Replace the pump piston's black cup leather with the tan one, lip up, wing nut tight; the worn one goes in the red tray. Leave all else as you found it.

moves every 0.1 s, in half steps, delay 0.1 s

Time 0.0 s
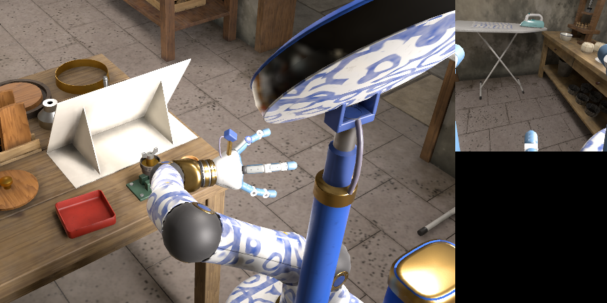C539 R536721509594507532527541413142t500418647i571541647m429541647e494682416

hold
B503500500
B509500500
B518500500
B527500500
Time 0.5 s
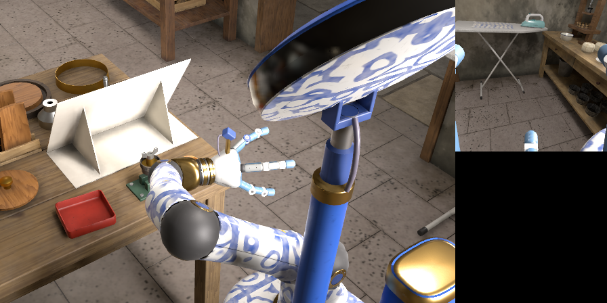C539 R535721511594507532527541413142t500418647i571541647m429541647e493682418

B534500500
B539500500
B542500500
B543500500
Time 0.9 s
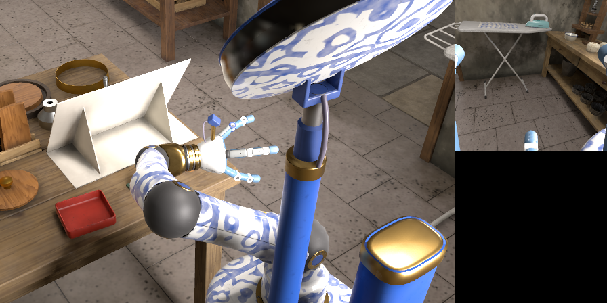C539 R526721523594507532527541413142t500418647i571541647m429541647e485682429

B542500500
B539500500
B533500500
B526500500
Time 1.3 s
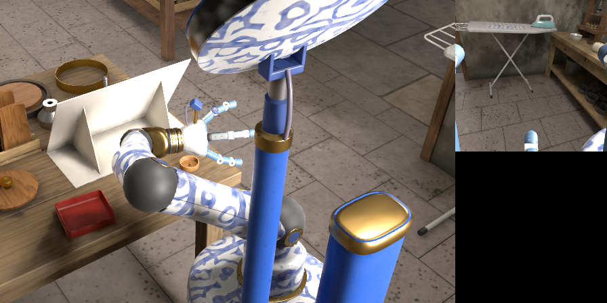C539 R516721538594507532527541413142t500418647i571541647m429541647e475682444

B518500500
B509500500
hold
hold
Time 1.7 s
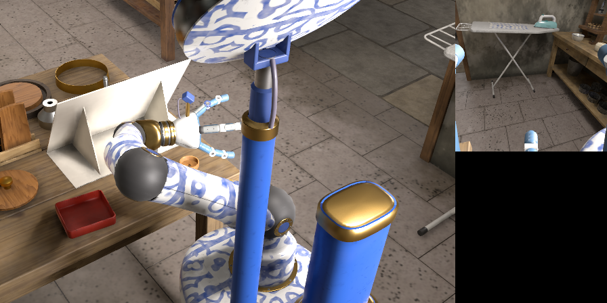C539 R513721543594507532527541413142t500418647i571541647m429541647e470682451

hold
hold
R500498500503500503500
R497496497509500508500
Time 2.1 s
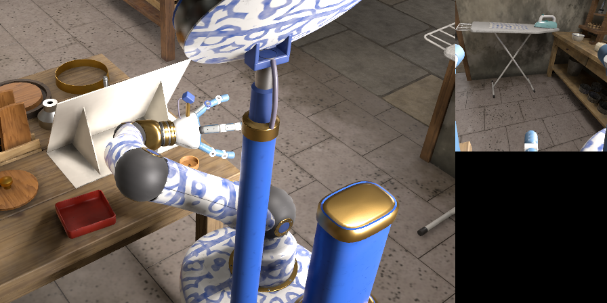C539 R513721543594507532527541413142t500418647i571541647m429541647e470682451

R491490495518502519500
R486484492529502533500e534470488
R483480489540506545500e546456486
R480476487546510557500e556452484
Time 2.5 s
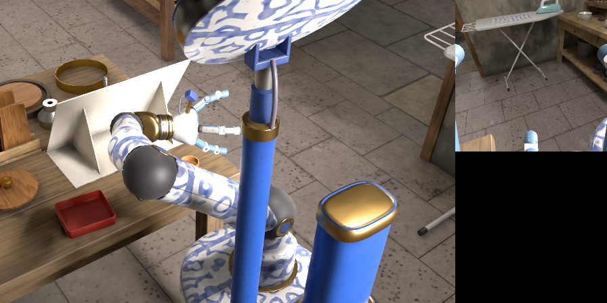C539 R510719542592520533516560421142t500418647i571541647m429541647e474678449

R477474487550518566500e566448485
R475472485553526575500e578444493
R475470485552536582500e586442501
R476472488547548588500e594440514
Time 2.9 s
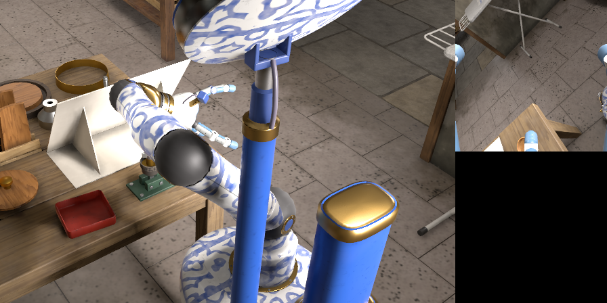C539 R504714538578552534467581452142t500418647i571541647m429541647e489667445

R474472492538560591500e599440529
R473472499527568591500e602442546
R469476509511566585500e601448562
R463480522499548568500e592458575
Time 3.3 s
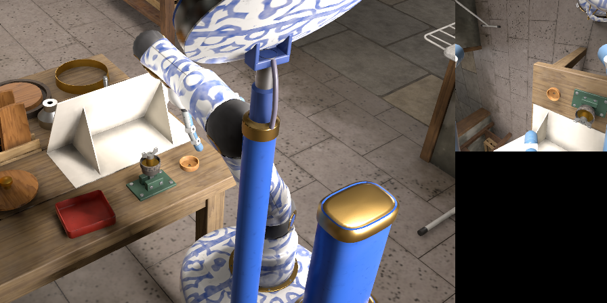C539 R497708537542587525410544500142t500418647i571541647m429541647e510654450

R456488533493524551500e575470578
R450498536491510538500e556478580
R446508537490508531500e537484584
R443518537488508524500e518492583
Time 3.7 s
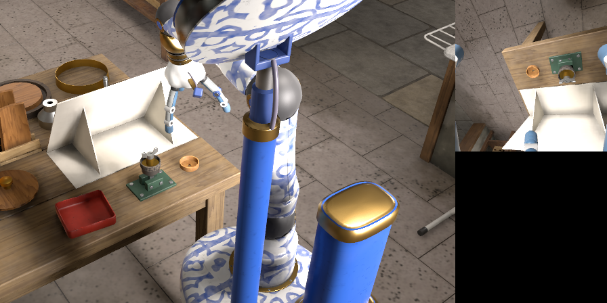C539 R487707543512598515402509517142t500418647i571541647m429541647e527647467

R442528536488508519500e501498578
R440534532489510515500
R440538526490510510500
R443540520492508506500e469508553
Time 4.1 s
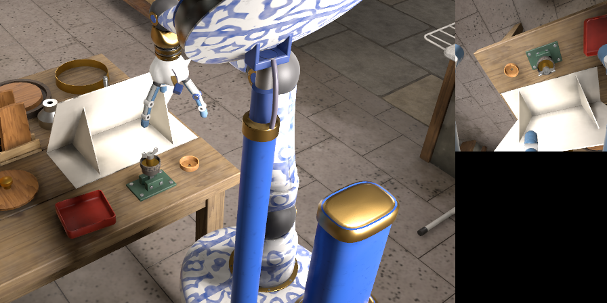C539 R473713550500600505403499524142t500418647i571541647m429541647e528646484

R447540516494506503500e463510539
R449538510497506500500e463510531
R459534508499506499500e467510524
R466528504500506500500e472508515
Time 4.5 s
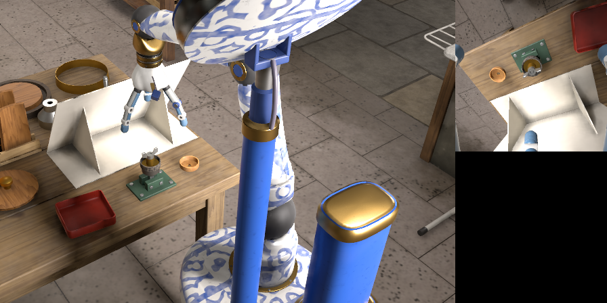C539 R462722553499600500404499529142t500418647i571541647m429541647e520648495

R473520502500504500500e478506509
R483514501e483504506
R492508500500500500500
hold
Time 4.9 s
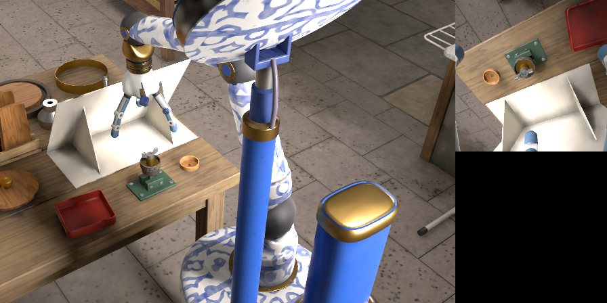C539 R457726554500600500405500532142t500418647i571541647m429541647e515650498

hold
R502514510500502500500t500504500i497498500m503498500
R501530523500504500500t500509500i492495500m508495500
R503546535500506500500t500512500i490494500m510494500
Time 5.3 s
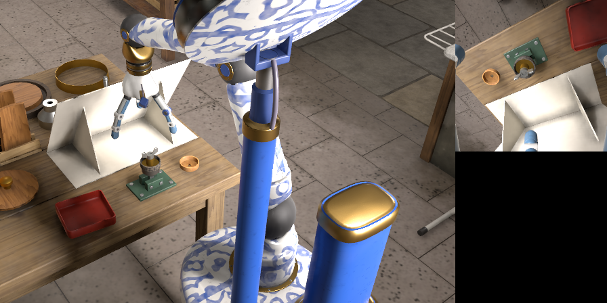C539 R457728555500600500406500533142t500420647i569540647m431540647e514650499

R503556544501508501500t500510500i491495500m509495500
R504560548501510501500t500508500i491495500m509495500
R504558545503510500500t500506500i491495500m509495500
R504546534t500505500i491495500m509495500
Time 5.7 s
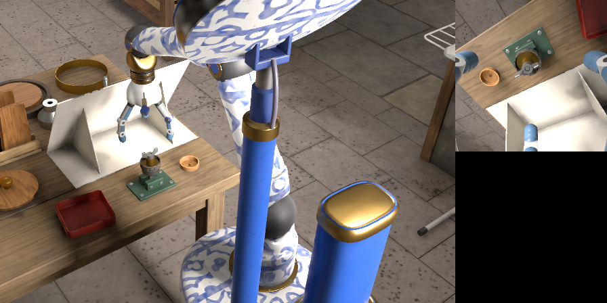C539 R458740565500600500408500539117t500433647i557533647m443533647e509653505

R504530523500504500500t500506500i491495500m509495500
R502514513t500507500i491495500m509495500
Rt500507500i490495500m510495500
Rt500508500i490494500m510494500
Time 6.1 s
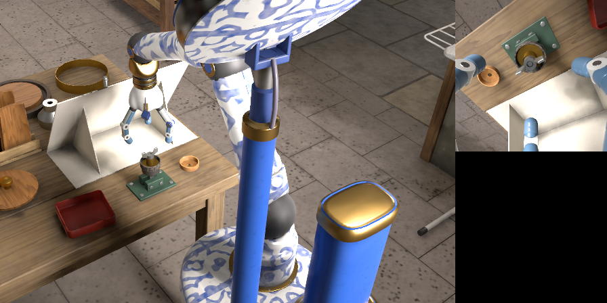C539 R458746570500600500409500541095t500441647i547527647m453527647e507656510

Rt500508500i490494500m510494500
Rt500508500i491494500m509494500
Rt500508500i495497500m505497500
Rt500510500i496498500m504498500
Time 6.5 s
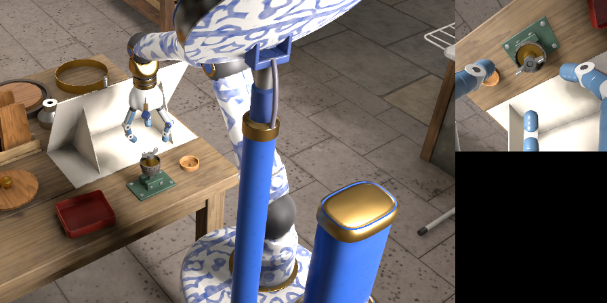C539 R458746569500600500409500541072t500450647i536520647m464520647e507656510

Rt500501499i498499499m502499499
Rt500507499i488493497m512493497
Rt500503500i499500500m501500500
Rt500505500
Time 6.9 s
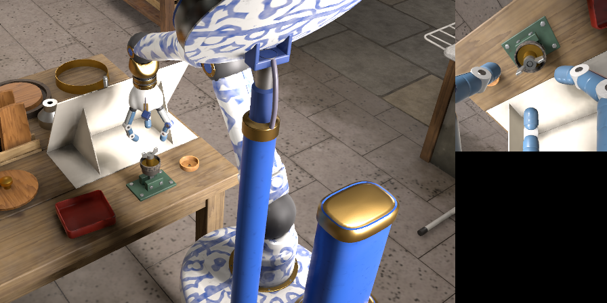C539 R458746569500600500409500541057t500457646i529517646m471517646e507656510

R500502500t500503500i505503501m495503501
R496516504
R492534509
R491548513
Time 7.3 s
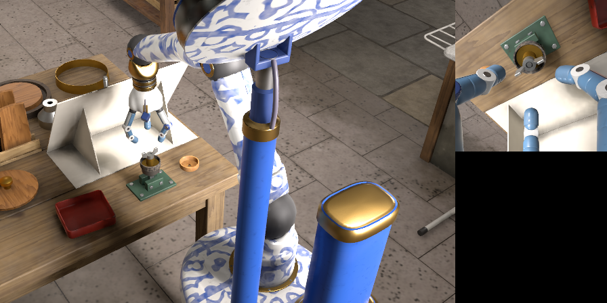C539 R458749570500600500409500541060t500461646i532519647m468519647e506657511

R492554512
R495550506501500501500
R499544504
R499526516501502501500
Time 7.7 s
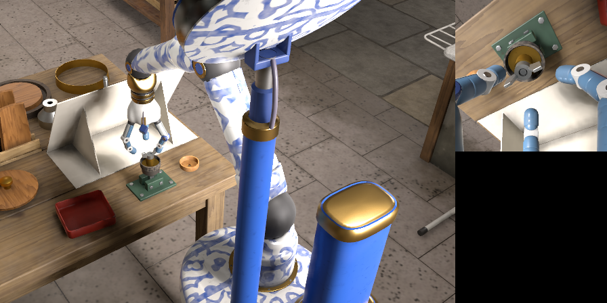C539 R456760572500600500409500541060t500462646i533519647m467519647e502660515

R495508531500506500500
R484500537500508500500
R470500535501510501500
R458500521501510501500t500502500
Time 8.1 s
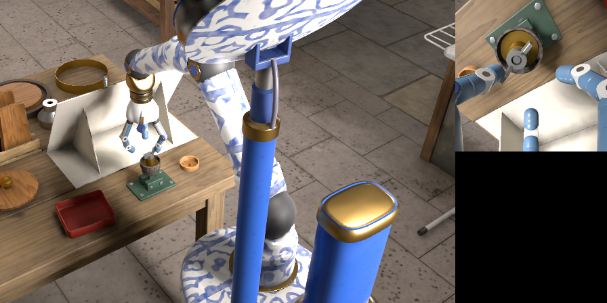C539 R454762578500600500411500545062t500460647i533519647m467519647e500664520

R453500500500510500500t500504500
R460498479501510501500
R473498461501510501500t500505499
R497498453500510500500t500504499
